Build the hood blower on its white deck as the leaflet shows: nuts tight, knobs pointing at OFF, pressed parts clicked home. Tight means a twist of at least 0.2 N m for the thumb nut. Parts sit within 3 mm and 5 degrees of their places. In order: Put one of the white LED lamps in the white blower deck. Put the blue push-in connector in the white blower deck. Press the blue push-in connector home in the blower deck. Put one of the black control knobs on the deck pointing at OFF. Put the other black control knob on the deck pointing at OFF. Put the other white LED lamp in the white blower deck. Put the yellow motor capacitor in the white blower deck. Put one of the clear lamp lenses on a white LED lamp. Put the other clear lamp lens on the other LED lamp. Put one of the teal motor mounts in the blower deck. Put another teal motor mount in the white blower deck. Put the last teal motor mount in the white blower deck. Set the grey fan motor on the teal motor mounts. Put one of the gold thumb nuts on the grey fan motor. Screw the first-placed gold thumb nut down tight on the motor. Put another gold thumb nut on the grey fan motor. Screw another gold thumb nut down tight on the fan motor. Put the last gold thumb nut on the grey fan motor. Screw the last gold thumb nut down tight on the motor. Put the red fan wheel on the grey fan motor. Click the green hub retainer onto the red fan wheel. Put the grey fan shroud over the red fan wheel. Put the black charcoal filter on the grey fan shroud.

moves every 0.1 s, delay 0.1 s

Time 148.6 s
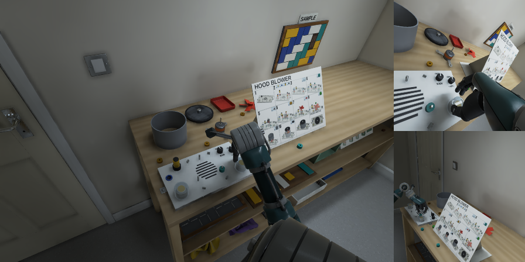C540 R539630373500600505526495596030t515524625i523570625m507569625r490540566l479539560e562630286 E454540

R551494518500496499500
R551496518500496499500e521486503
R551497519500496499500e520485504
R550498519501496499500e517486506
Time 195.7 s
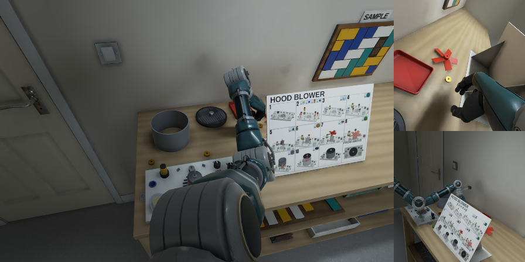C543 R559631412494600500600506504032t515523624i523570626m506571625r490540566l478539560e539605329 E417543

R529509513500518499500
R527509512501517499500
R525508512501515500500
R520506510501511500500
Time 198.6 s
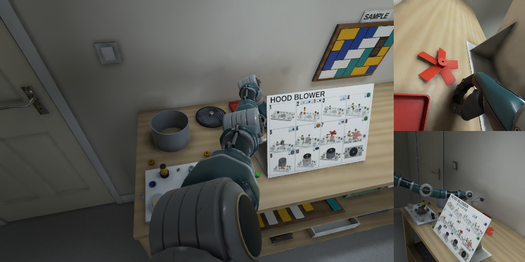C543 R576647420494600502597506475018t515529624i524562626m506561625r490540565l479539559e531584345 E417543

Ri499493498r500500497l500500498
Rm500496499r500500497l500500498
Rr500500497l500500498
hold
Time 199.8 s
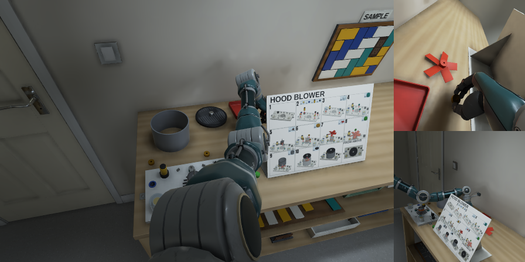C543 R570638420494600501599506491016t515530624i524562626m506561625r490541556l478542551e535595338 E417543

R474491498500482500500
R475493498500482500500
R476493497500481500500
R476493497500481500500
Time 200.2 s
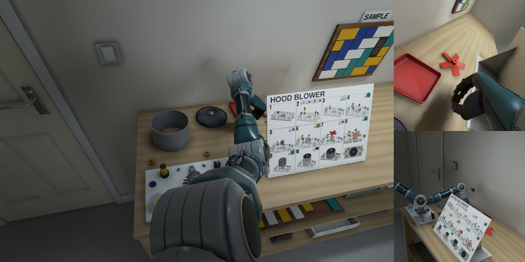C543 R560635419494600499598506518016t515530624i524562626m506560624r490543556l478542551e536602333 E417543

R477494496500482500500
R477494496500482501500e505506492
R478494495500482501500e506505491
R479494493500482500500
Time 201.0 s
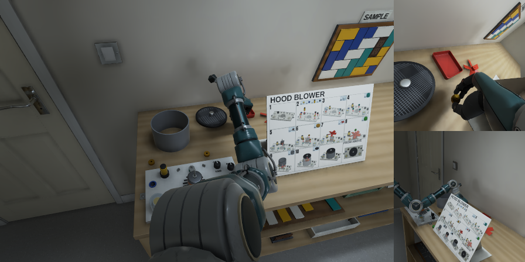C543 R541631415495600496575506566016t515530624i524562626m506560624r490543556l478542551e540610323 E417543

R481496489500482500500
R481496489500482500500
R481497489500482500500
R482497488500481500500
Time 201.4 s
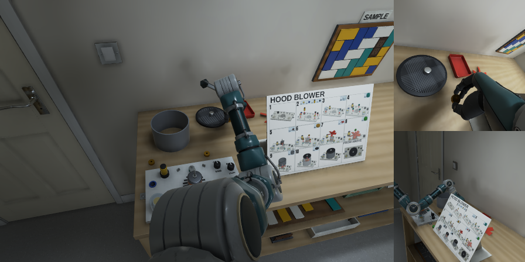C543 R534629411497600496554505584016t515530624i524562626m506560624r490543556l478542551e543613319 E417543

R482498486500482501500e508502491
R483497486500482501500
R483498486500482500500
R483498486500482500500
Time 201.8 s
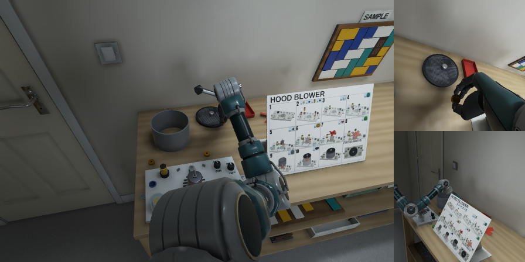C543 R526628405497600495530506595016t515530624i524562626m506560624r490543556l478542551e546614314 E417543

R482498485500482500500
R483498484500482500500
R483498484500481500500
R483498484500481500500
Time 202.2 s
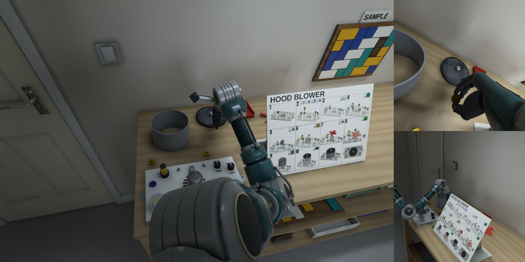C543 R519628399499600494503506600016t515530624i524562626m506560624r490543556l478542551e549615310 E417543

R482498485500482500500t501513496i498490497
R481498484500482500500
R481498483500482500500
R481498483500482500500
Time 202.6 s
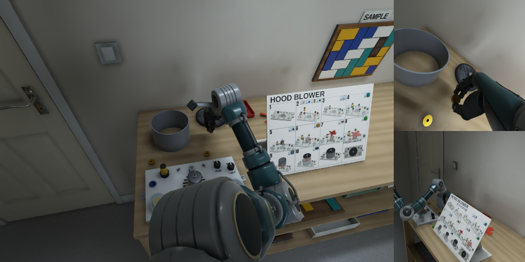C543 R512627393501600494476506597016t514530624i524562626m506560624r490543556l478542551e551615307 E417543

R481498483499482500500
R480498483499482500500
R479498482500482501500
R479498481500482501500
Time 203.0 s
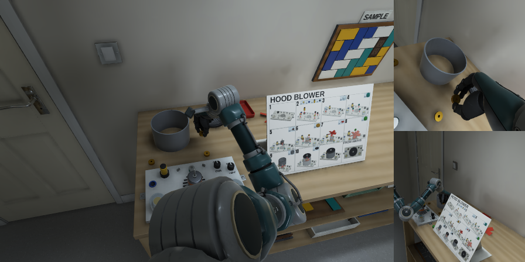C543 R504627386503600494451506587016t514530624i524562626m506560624r490543556l478542551e552615306 E417543

R481498482500484500500
R484498486500487500500
R489498490500492500500
R494499495
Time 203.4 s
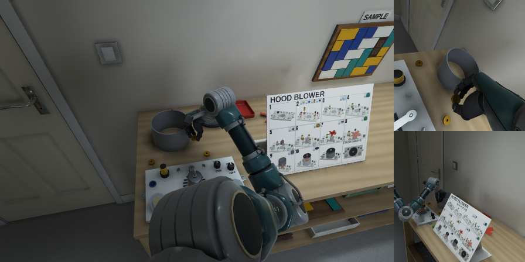C543 R497626379503600495434506575016t514530624i524562626m506560624r490543556l478542551e553615305 E417543

R498500498499499500500
hold
Rt503513496
B502502497
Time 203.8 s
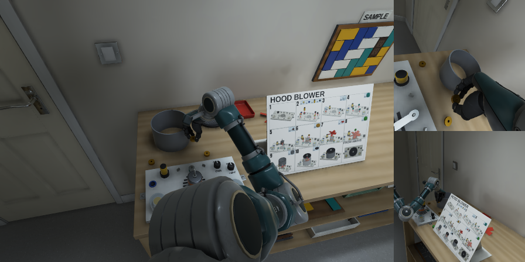C543 R496626379503600494432506573016t514530624i524562626m506560624r490543556l478542551e553615305 E417543

B507508489
B515517476
B525527462
R497498497501500500500 B533535451
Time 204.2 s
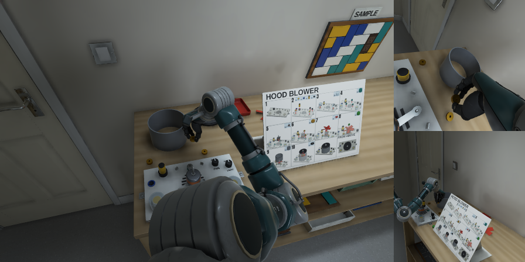C543 R496626378503600494432506573016t515530624i524562626m506560624r490543556l478542551e552615306 E417543

B539541442
B543544436
B545546433
B545546433
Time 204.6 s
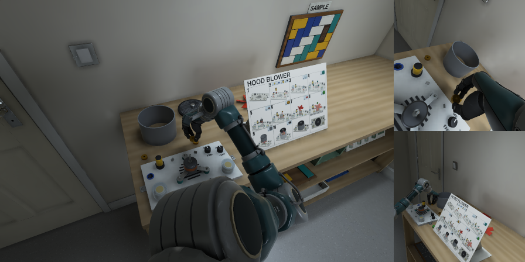C543 R496626379503600495432506574016t515530624i524562626m506560624r490543556l478542551e553615309 E417543

B543544436
B539540442
B533534450
B526527461
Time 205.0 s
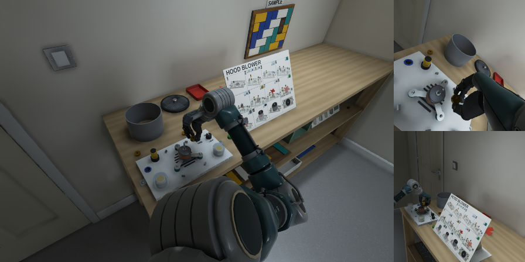C543 R496626379503600495433506574016t515530624i524562626m506560624r490543556l478542551e554615309 E417543

B517518473
B508509487
hold
hold
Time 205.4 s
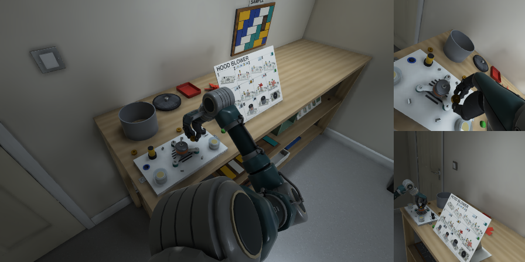C543 R497626380503600495433506574016t515530624i524562626m506560624r490543556l478542551e554615306 E417543

hold
hold
hold
hold
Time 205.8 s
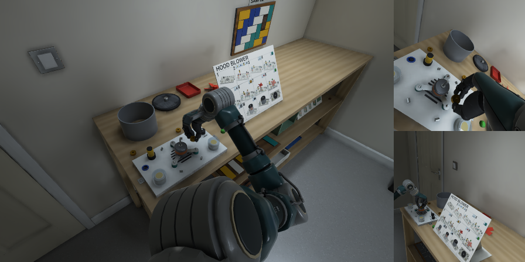C543 R496626379503600495432506574016t515530624i524562626m506560624r490543556l478542551e553615305 E417543

hold
R503508498
R506515496
R506516496500499500500
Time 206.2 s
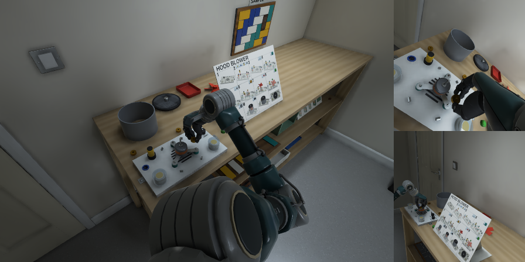C543 R497628378503600495432506574016t515530624i524562626m506560624r490543556l478542551e553615304 E417543

R504512497
R502506498
R500502498500500499500
hold
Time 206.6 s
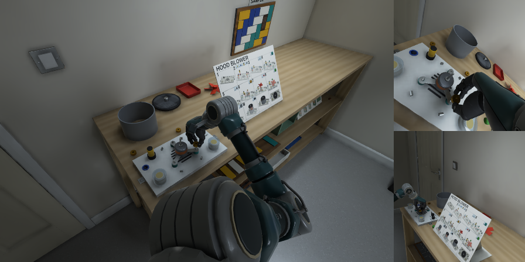C543 R499633378503600495432506573016t515530624i524562626m506560624r490543556l478542551e554617300 E417543

R499499499
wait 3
R498500500
hold
hold
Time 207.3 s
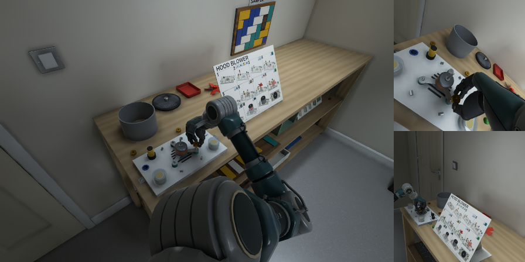C543 R499633378504600495432506573016t515530624i524562626m506560624r490543556l478542551e554616300 E417543

hold
hold
R499500499499500500500
R499502499498500499500
R499503500
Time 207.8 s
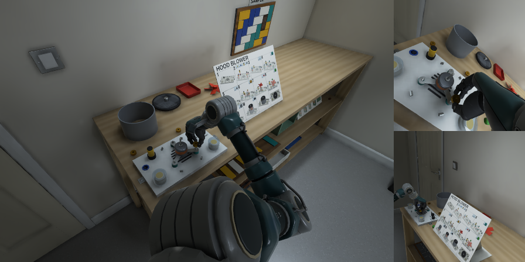C543 R499633378504600494432507573016t515530624i524562626m506560624r490543556l478542551e554616301 E417543

R499503500498500498500
R499503500499500499500
R499504500
R499505499
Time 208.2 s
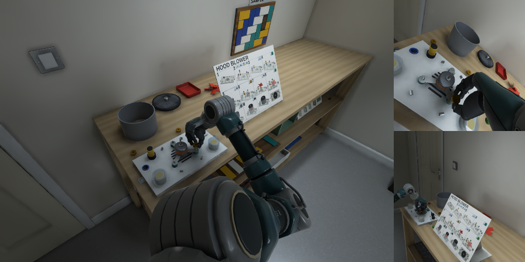C543 R499635378506600492432510573016t515530624i524562626m506560624r490543556l478542551e554616302 E417543

R499505498
R499505499
R499505499
R499505499
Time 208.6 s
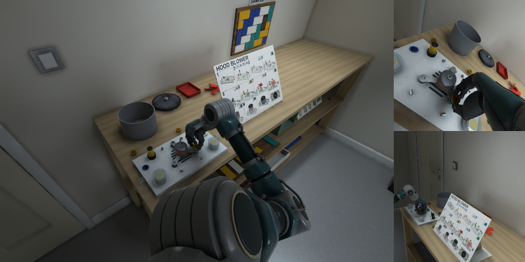C543 R499637378505600492432510573016t515530624i524562626m506560624r490543556l478542551e553617301 E417543

R499505499
hold
R499499499
hold
hold
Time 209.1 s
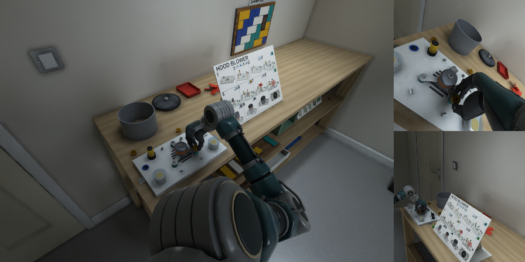C543 R499638378505600492432509573016t515530624i524561626m506560624r490543556l478542551e553617300 E417543

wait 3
R500501499t501512497i498492497m501497498
R500502498t500505499i499497499m500499499
R501502498504500503500t500499500i500501500m500501500
R501501497508500505500
R501501497507501504500t500498500i500501500m500502501
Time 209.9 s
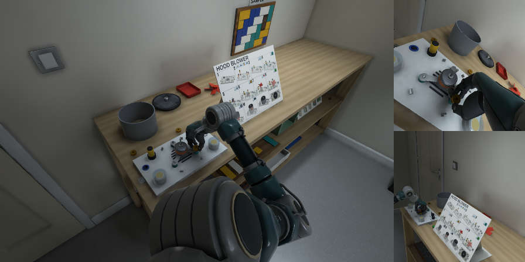C543 R499638378502600496432505573018t515528624i524563626m506561624r490543556l478542551e554618298 E417543

Rt500498500i500502500m500502500
R499500499500500500500m500502500
Rt500503500i499498499m501501500r500497510l501497509
Ri499496499m501500500
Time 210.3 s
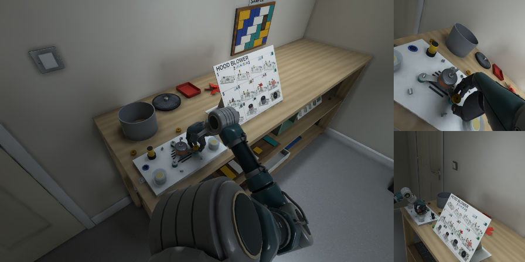C543 R499639378500600500432500573022t515527624i525565626m506563624r490543556l478542551e553620294 E417543

Rt501509499i499494499m500497500r500499506l501499505
Rt501512497i499492498m499495499r500501498l500501498
Rt501508498i499494499m500496499r500500497l501500497
Rt501509498i499493498m500496499r500500497l501500498
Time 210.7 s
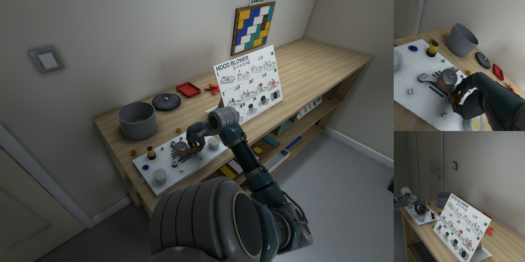C543 R499639378500600500432500573017t515530624i524563626m506562625r490541563l479540558e553620294 E417543

Rr500500497l501501498
Rl500500498
Rt501508498m500497499r500501497l500500498
R499500499500503500500t500505499i498495499m500498500l500500498
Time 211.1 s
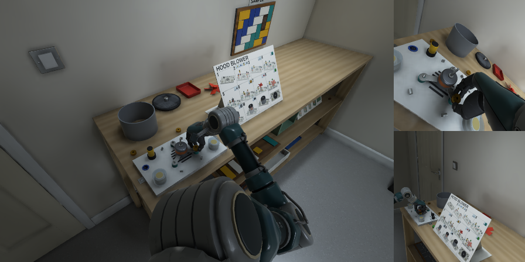C543 R499639378500600500432500573016t515530624i525563626m506561625r490541559l479540554e553620294 E417543

R499500499500521500500t500504499m500499500l500501499
R500500500500540500500t500504499i499496499r500501500
R500500500500550500500t501503499r500501501l500500501e465525494
R500500500501549500500i500497499r500500501
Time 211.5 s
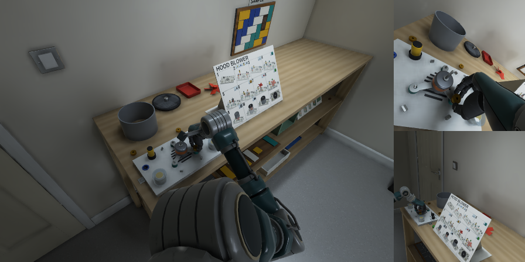C543 R499639378500600500465501594017t514530624i524563626m506561625r490542558l478541553e549624292 E417543

R500499499501532500500t501501500i500499500m500501500
R499499499500512500500t501500500i500502500r500499499l500500499
R500500500499501504500t501499500i500502500m500502500r500500499
R501500500499499508500t501498500i500503500m500503500
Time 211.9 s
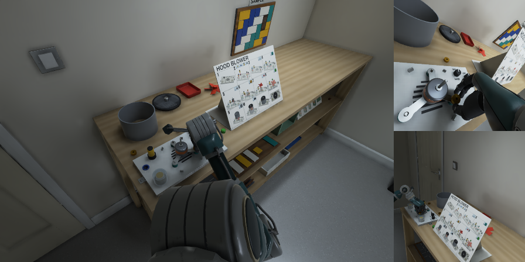C543 R499639378499600500502500600019t513528624i524563626m506562625r490541558l478540553e538630291 E417543

R501500499499499507500t501498500i500503500m500503500
Rt501496500i499505500m500506500r500500501l500500501
Rt501497500r500500503l501499504
Rt501499500i500502500m500503500r500500504
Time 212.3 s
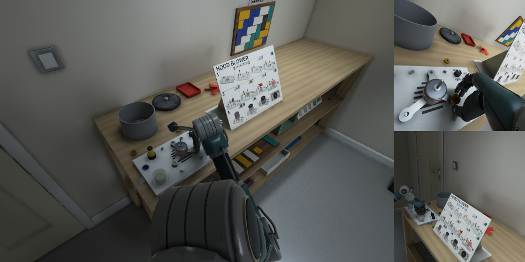C543 R499639378491600499501501600027t514525624i524568626m506567625r490541559l478540553e538631290 E417543

Rt501501500r500500504l500500503
Rr500500503l500500503
Rl500500502
Rr500500502
R500500499l501500501
